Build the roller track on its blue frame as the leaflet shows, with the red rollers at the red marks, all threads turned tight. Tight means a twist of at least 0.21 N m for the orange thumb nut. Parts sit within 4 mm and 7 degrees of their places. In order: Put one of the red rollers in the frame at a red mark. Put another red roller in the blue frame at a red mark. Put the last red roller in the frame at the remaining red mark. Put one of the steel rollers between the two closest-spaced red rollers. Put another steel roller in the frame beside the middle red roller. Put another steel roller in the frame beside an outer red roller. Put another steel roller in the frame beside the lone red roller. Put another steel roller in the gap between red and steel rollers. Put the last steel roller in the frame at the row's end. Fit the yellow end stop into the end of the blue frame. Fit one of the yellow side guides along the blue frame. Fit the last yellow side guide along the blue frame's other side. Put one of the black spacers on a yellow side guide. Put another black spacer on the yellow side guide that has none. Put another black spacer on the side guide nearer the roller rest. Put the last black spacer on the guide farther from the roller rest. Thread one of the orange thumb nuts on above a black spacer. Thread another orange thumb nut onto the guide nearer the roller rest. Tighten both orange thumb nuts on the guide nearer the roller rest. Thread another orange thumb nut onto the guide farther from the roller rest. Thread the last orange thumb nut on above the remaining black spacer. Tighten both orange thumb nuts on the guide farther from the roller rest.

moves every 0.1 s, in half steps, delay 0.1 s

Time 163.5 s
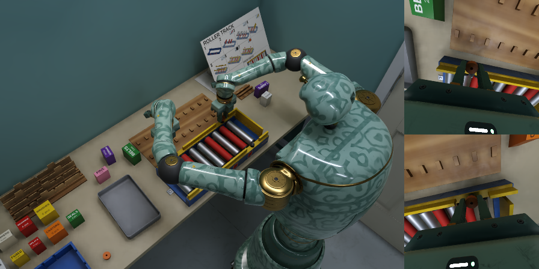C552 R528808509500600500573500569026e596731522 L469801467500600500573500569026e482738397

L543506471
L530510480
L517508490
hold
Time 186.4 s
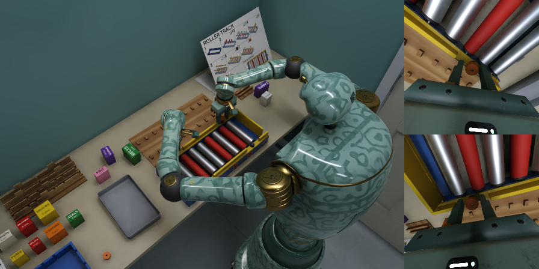C552 R528810509500600500430500428037e598741523 L478809462500600500478500402036e483752390

R500498500500394500500 L501498497500394500500
R500498500500396500500 L502498499500396500500
R501500497500394500500e500494500 L502498499500396500500
R502498499500394500500 L500498500498396501500e496476505
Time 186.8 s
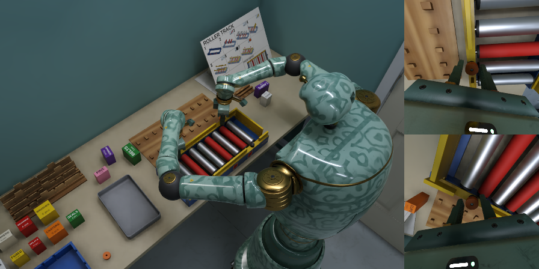C552 R528810509500600500503500400037e597738523 L478809462500600501554500416036e482749389

R502500499500394500500 L500500500498396501500
R500498500500394500500 L500498500500396500500
R500498500500394500500 L501498497500394500500
R500498500500410500485 L501498497500394500500
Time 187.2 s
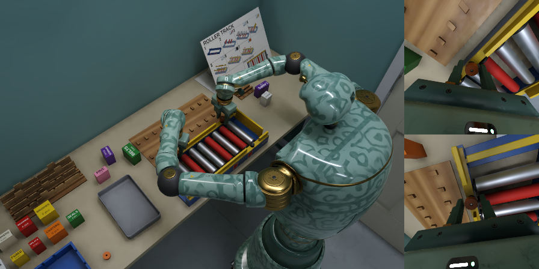C552 R528810509500600500575500434037e597736523 L478809462500600500598500480036e481745390

R502500499500484500500 L502498499500396500500
R502500499500564500500 L502498499500396500500
R502500499500600500500 L502500499500396500500
R502500499500606500500 L500500500501410502485
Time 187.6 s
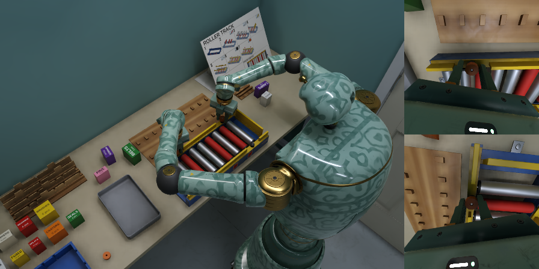C552 R528810509500600500583500445027e596735523 L478809462500600500582499557036e481742390

R502500499498606501494 L500498500500484500500
R502500499498606501500 L502498499500564500500
R502500499500606500500 L502498499500600500500
R502500499500606500500 L502498499500606500493
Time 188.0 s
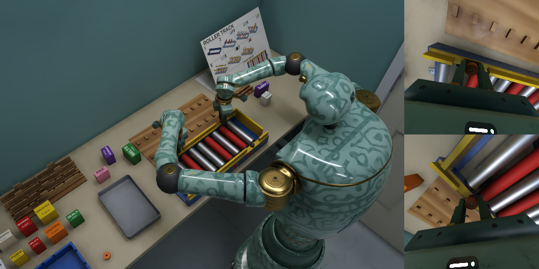C552 R528810509500600500517500402027e597737523 L478809462500600500574499568027e481742390

R502500499500606500500e505522501 L502498499500604500504
R502500499500606500500 L502498499500604500500
R502500499498604501500 L500498500500604500500
R502500499498606501500 L500498500500604500500
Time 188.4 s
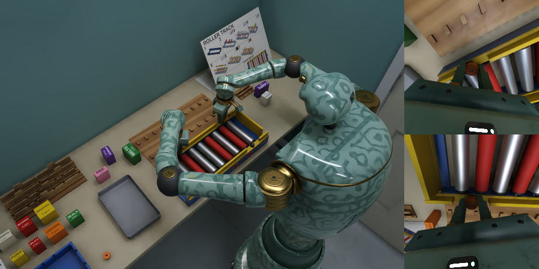C552 R528810509500600501441500419027e598741524 L478809462500600500600500494027e481745390

R502500499498606501500 L500498500500604500500
R502500499498606501500 L500498500500606500500
R502500499498606501500 L500498500499604498500
R502500499498606501500 L500498500499604498500
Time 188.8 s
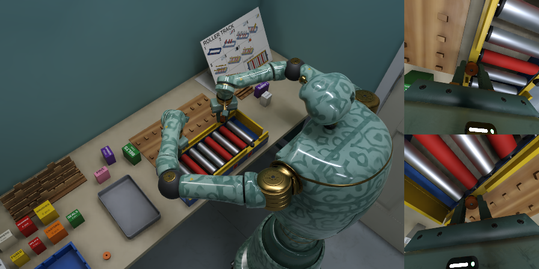C552 R528810509500600500400500497027e599746523 L478809462500600500558500418027e482749390

R502500499498606501500 L500498500500604500500
R502500499498606501500 L500498500500606500500
R502500499498606501500 L500498500502606499500
R502500499500606500500e502528492 L500498500502604499500
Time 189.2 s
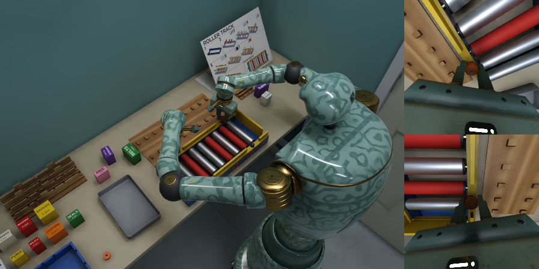C552 R528810509499600500429499570027e599750523 L478809462500600500482500402027e483753389

R502500499499606498500 L500498500500604500500
R502500499498592501510 L501498502500606500500
R502500499498516501500 L501498502502604499500
R502500499500436500500 L501498502502604499500
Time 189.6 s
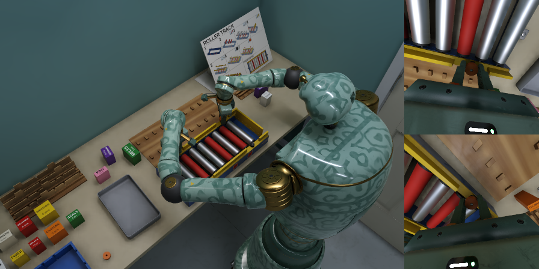C552 R528810509500600501488499599029e599755522 L478809462500600500423500437027e484755390

R500498500500400500500 L501498502502604499500
R500498500500392500500 L501498502502592499510
R500498500500394500500 L501498502500518500500
R502500499502394499500 L503500501500436500500
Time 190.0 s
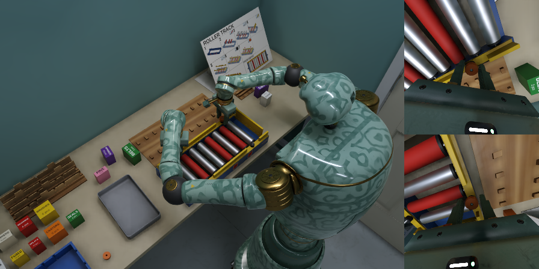C552 R528810509500600500425500566037e599749523 L477809462500600500400500508037e485758390

R502498499502394499500 L502500499500402500500
R502498499500394500500 L501500497500396500500
R502498499500396500500 L500500500500396500500
R500498500500394500500 L500498500500394500500
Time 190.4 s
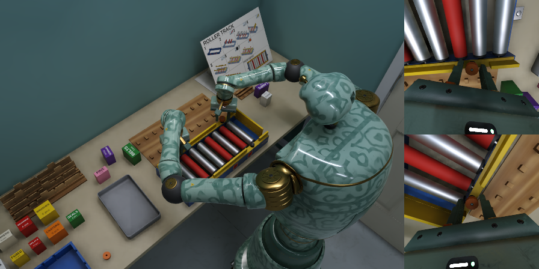C552 R528810509500600500400500491037e598744523 L477809462500600500420500440037e484755390

R500500500500394500500 L502498499500394500500
R500498500501394502500 L502498499501396502500
R501498497500394500500 L502500499501396502500e493478500
R502498499500394500500 L500498500500396500500
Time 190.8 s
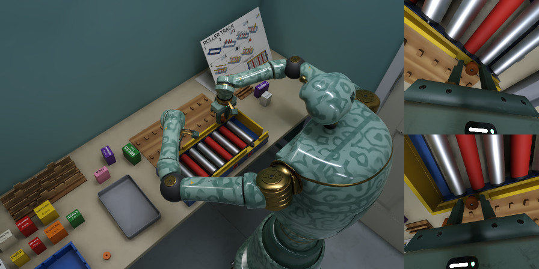C552 R528810509500600500430500428037e598741524 L478809462500600500478500402037e483753389

R502500499500394500500 L500498500500396500500
R500498500500396500500 L502498499500396500500
R500498500500396500500 L501498497500396500500
R500498500501394502500 L499498498500396500500
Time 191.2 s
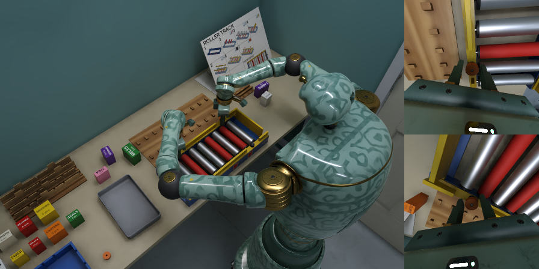C552 R528810509500600500513500401037e597737523 L478809462500600501562500422037e482748389

R502500499501394502500 L500498500500394500500
R502500499502402499500 L503500501500402500500
R500498500500440500500 L502500499500440500500
R502498499500478500500
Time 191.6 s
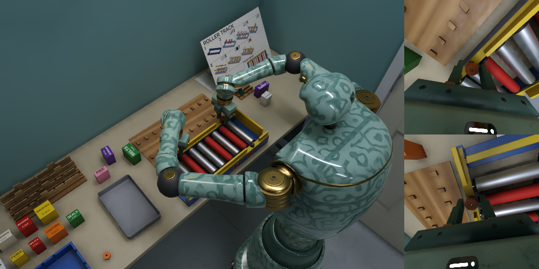C552 R528810509500600500573501432037e596735523 L478809462500600501598500479037e481746390

hold
hold
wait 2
L502498499
hold
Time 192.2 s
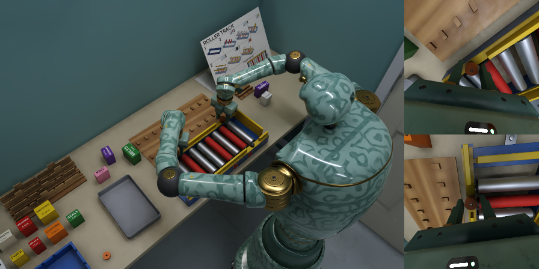C552 R528810509500600500579500439037e597734523 L478809462500600501599500487037e481745390

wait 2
R500500500500544500485 L500498500500544500485
R500500500500588500479e503518501 L502498499500590500479
R500498500500602500500 L502500499500604500500
R502498499498604501500 L502500499500606500500
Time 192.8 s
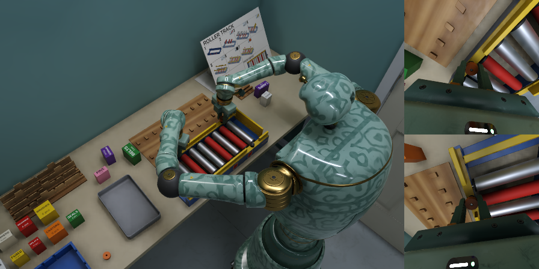C552 R528810509500600500556500417025e597736523 L478809462500600501590500455025e482747390

R502498499498602501500 L502500499500606500500
R502498499500602500500 L502500499500602500500
R502498499500602500500 L502500499500582500500
R502498499498600501500 L502500499500564500500
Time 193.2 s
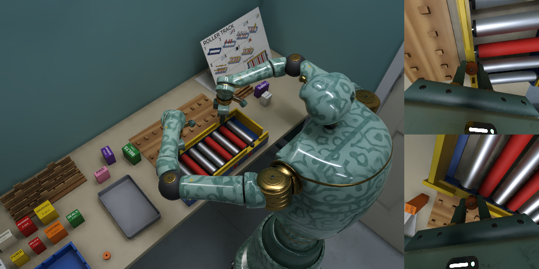C552 R528810509500600501481501402025e597739523 L478809462500600501531501405025e482750389

R502498499498582501500 L502500499500556500500
R502498499498562501500 L500500500500552500500
R502498499498554501500 L500500500500552500500
R502498499498552501500 L500500500500552500500
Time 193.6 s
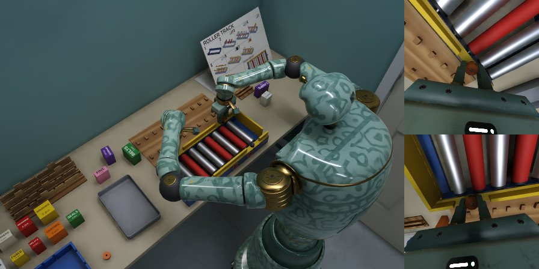C552 R528810509500600501427500432025e598742524 L478809462500600501486501401025e483752389

R502498499498550501500 L500500500500552500500
R502498499498550501500 L500498500500552500500
R502498499498552501500 L500498500500552500500
R502498499498552501500 L501498502500552500500
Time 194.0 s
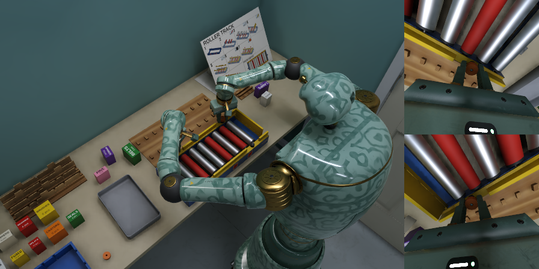C552 R528810509500600501406500465025e598743523 L478809462500600501448501414025e483753389

R502498499498552501500 L501498502500552500500
R502498499498548501500 L501498502500550500500
R502498499498538501500 L501498502500538500500
R502498499500526500500 L501498502500526500500
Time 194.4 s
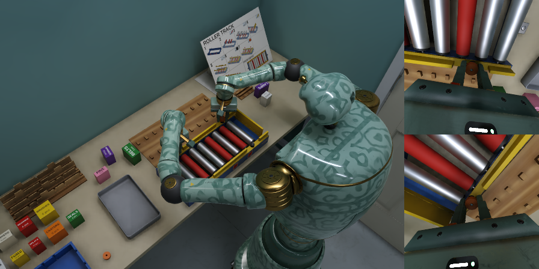C552 R528810509500600500400500502025e598745523 L478809462500600501420501440025e484755389

R502498499500488500500 L502498499500488500500
hold
hold
hold
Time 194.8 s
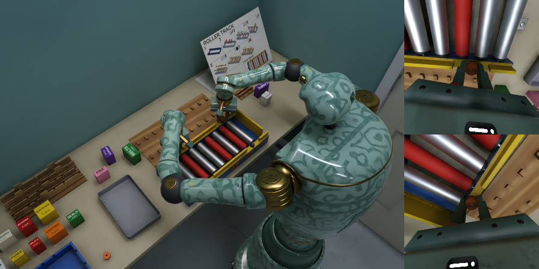C552 R528810509500600500400500504025e598745523 L478809462500600501419501441025e483755389

hold
L502498499500522500500
L502498499500544500500
L502498499500552500500
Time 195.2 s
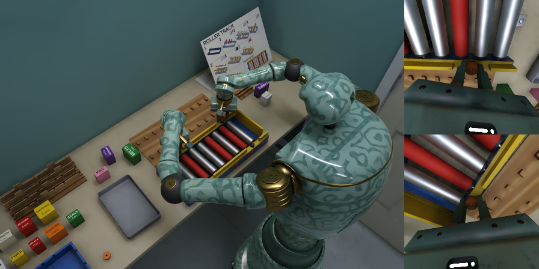C552 R528810509500600500400500503025e598745523 L478809462500600501411501455025e484756389

L503498501500550500500
L503498501500538500500
L503498501500526500500
L502498499500520500500
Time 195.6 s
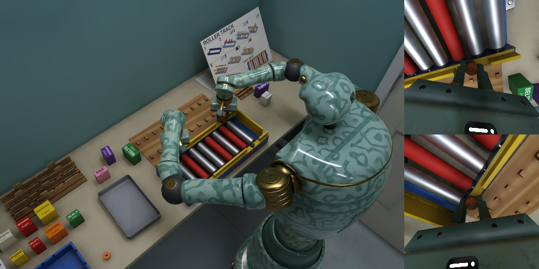C552 R528810509500600500400500503025e598745523 L477809462500600500402500479025e484757389

R502498499500500500500 L502498499500494500500
hold
hold
hold
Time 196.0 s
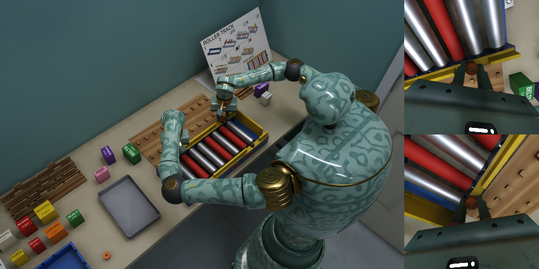C552 R528810509500600500400500503025e598745523 L477809462500600500402500479025e484757390

hold
R502498499500510500500 L502498499500506500500
R502498499500520500500 L502498499500516500500
R502498499500524500500 L502498499500524500500
R502498499500524500500 L502498499500526500500
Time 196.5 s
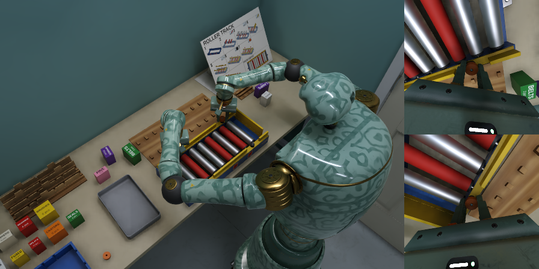C552 R528810509500600500401500511025e598746523 L477809462500600500401500485025e484757389

R502498499500516500500 L502498499500518500500
hold
hold
R502498499500504500513 L502498499500504500513
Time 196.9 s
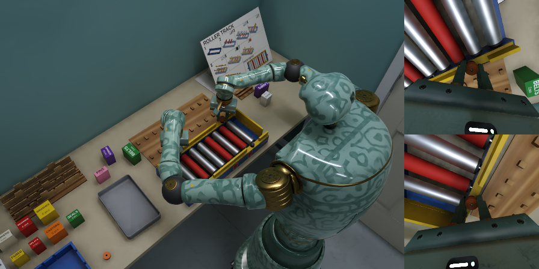C552 R528810509500600500402500519025e598746523 L477809462500600500400500493025e484757390

hold
hold
hold
R500494500 L499494498
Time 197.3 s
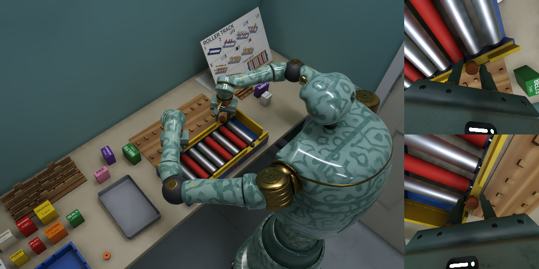C552 R528810509500600500402500520038e598746523 L478809462500600500400500495038e484757390

R504470502 L497470495
R510446506500498500500 L496444489500498500500
R524444514500488500500 L492446482500488500500
R535456524500476500500 L489462476500476500500
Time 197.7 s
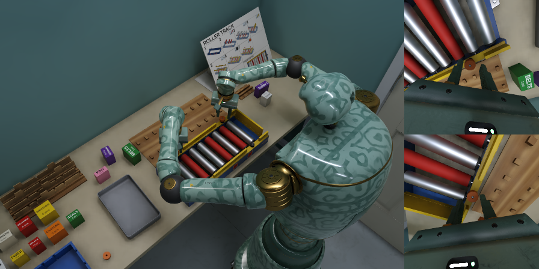C552 R530802510500600500402500519038e600742525 L477801460500600500400500493038e483754388

R542472533500470500500 L485476474500466500500
R549486537500466500504 L485486474500464500504
R555494540500464500500 L483492471500462500500
R556500541500464500500 L481496467500462500500
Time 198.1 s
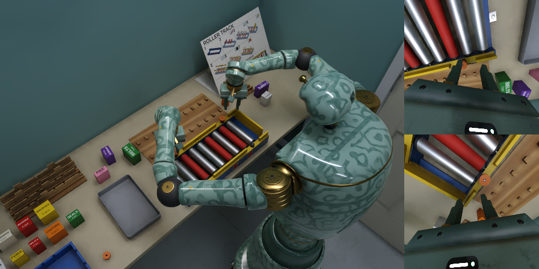C552 R539797518499600500400499495042e609737531 L473796454500600500405500468042e481749383

R554500542499464498500 L481498467499464498500
R554498542499462498500 L480498465499464498500
R556500541502464499500 L480498465500462500500
R556500541502464499500 L482500464500462500500
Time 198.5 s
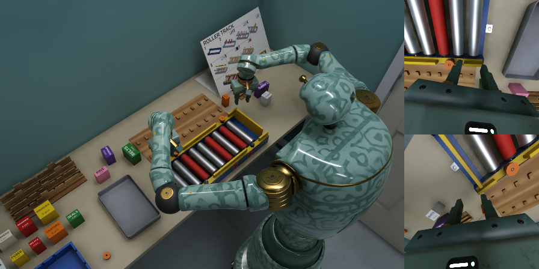C552 R552797527500600500406500467042e621735536 L469796447501600500418501443042e481747377

R555498540500464500500 L482500464500464500500
R556498541500464500500 L480500465500464500500
R556500541500464500500 L480498465500462500500
R554500542500464500500 L480498465500462500500
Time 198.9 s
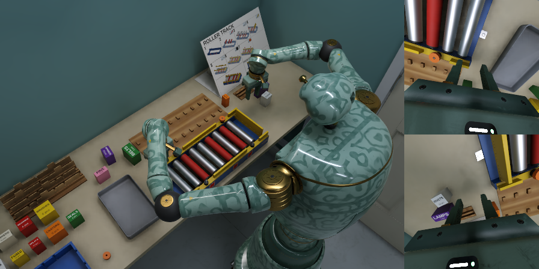C552 R564797536499600500418500442042e634733539 L464796439501600501438501422042e481746369

R554498542502464499500 L480500465500462500500
R556500541501464497500 L480500465500464500500
R556500541499464498500 L479498464500464500500
R554498542500464500500 L479498464497462499500
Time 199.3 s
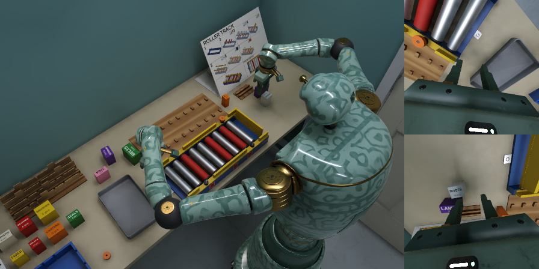C552 R576798546500600500438500422042e646731540 L460796432501600502463502407042e482744363

R556500541500464500500 L479500464497462499500
R556500541500464500500 L479500464500464500500
R554498542502464499500 L479500464500464500500
R554498542502464499500 L479498464500462500500
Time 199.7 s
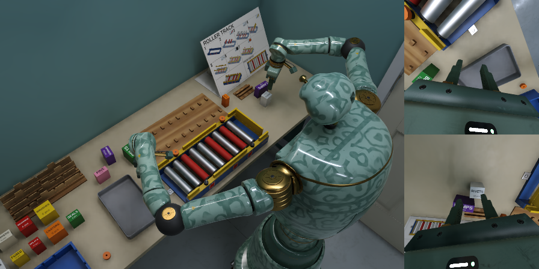C552 R589798555500600500461500408042e657730539 L455796424501600501491501400042e483743357

R556500541500462500500 L478498462500462500500
R556500541500462500500 L478498462500464500500
R556498541502464499500 L478500462500464500500
R556500541502464499500 L478500462500462500500
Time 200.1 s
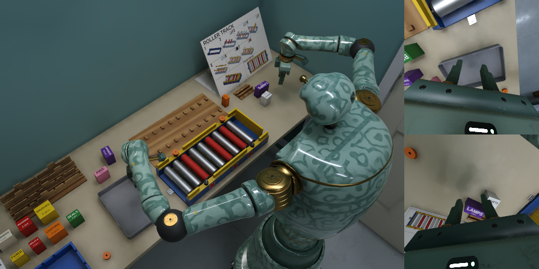C552 R601798565500600500489500401042e666730538 L450796416501600502519501402042e485741352

R554500542500464500500 L478498462500462500500
R554498542500464500500 L480498465500462500500
R556498541500464500500 L481500467500464500500
R556500541502462499500 L481500467498464501500
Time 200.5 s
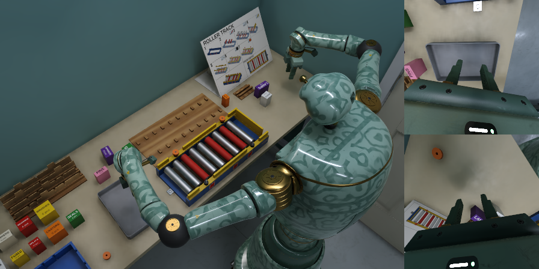C552 R613797574500600500516500401042e672730535 L445796408501600502547501412042e486740348

R554500542502462499500 L483498466498462501500
R554500542500464500500 L482498469500462500500
R556500541500464500500 L482500469500464500500
R553500541502464499500 L481500467500464500500
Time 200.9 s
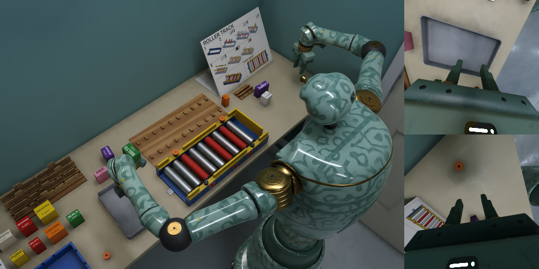C552 R625798583500600500543500410042e676730534 L441796401501600502570501429042e488739345

R549506537502464499500 L481498467499462498500
R541518532502466499500 L482498469499462498500
R534544527500474500500 L481500467498462501500
R526566522500486500500 L480500465498464501500
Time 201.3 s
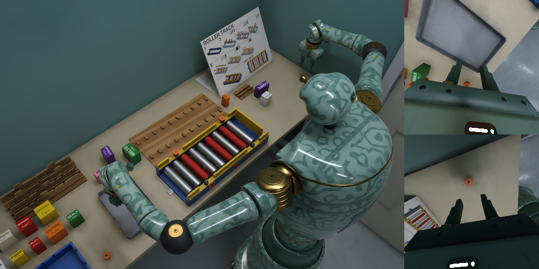C552 R635801591500600500565500424042e677731534 L437796393501600502588500452042e488738343

R516568512 L480500465500464500500
R504554502 L481500467500464500500
R500528500 L481500467500462500500
R500508500 L480498465500462500500
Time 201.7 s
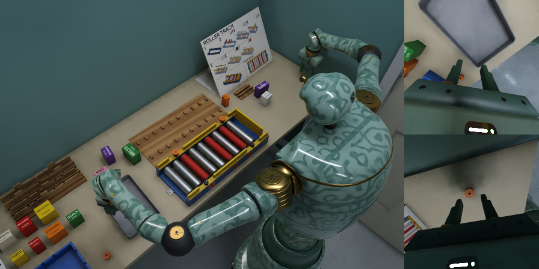C552 R638814593500600500568500427042e674736535 L432796386501600502598500479042e489738341

L480498465498464501500
L480500465498464501500
L480500465500462500500
L479498464500462500500
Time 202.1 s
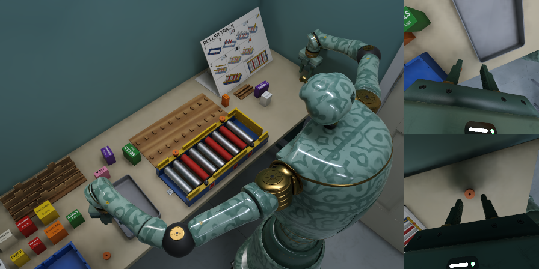C552 R638815593500600500568500427042e674736535 L427796378500600502599499511042e490738341

L480498465498464501500
L480500465498464501500
L480500465500462500500
L480498465500462500500
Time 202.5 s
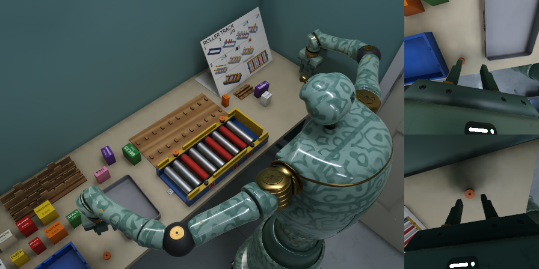C552 R638815593500600500568500427042e674736535 L423796371500600501593499536042e489738341

L480498465500464500500
L481498467498464501500
L483498471498468501500
L486498476500474500500
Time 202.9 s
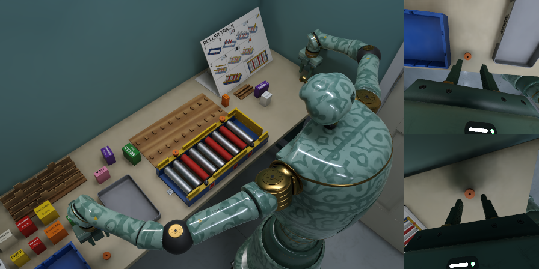C552 R638815593500600500568500427042e674736535 L419796363500600501580499560042e488738343

L492500486500484500500
hold
hold
hold
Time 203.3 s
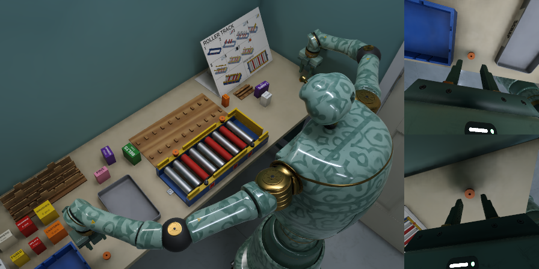C552 R638815593500600500568500427042e674736535 L417796361500600501573499568042e488739344

hold
R499514503500498500500
R497530506
R499536505500498500500
R499532503e486508504
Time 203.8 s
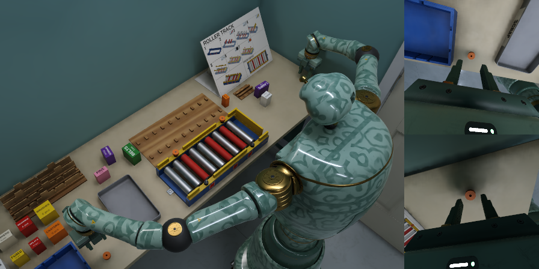C552 R638819594500600500569500427042e671739536 L417796361500600501573499568042e488739344

R500530500e486506504
R500524500
R502516499
hold
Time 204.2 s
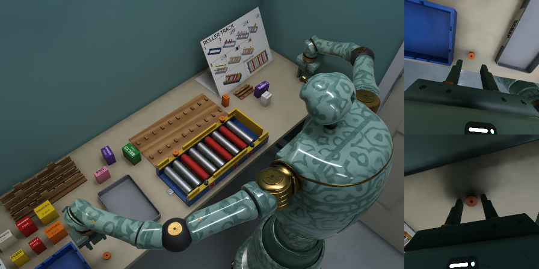C552 R638825594500600500569500428042e669740536 L417796361500600501574499568042e488738344

hold
R500498500
R500498500500500500460
R500498500500500500460
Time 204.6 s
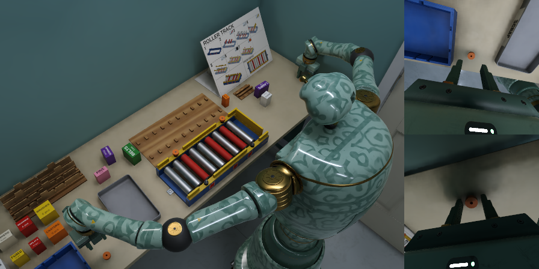C552 R638825594500600500569500428027e669740536 L417796361500600501574499568042e488738344

R500500500500500500473
R502500499
R502494499 L501502497
R502466499 L508514491498498501500
R500436500 L516532484
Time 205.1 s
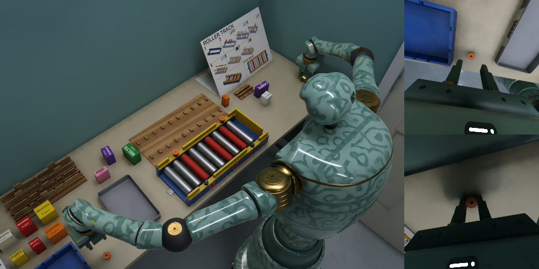C552 R638824594500600500569500428025e670739536 L417797361500600501573499568042e488739343

R500410496 L514550485
R498398492500498500500 L508562493
R484410477500490500500 L502558499
R466430457499482498500 L500544500e498506508
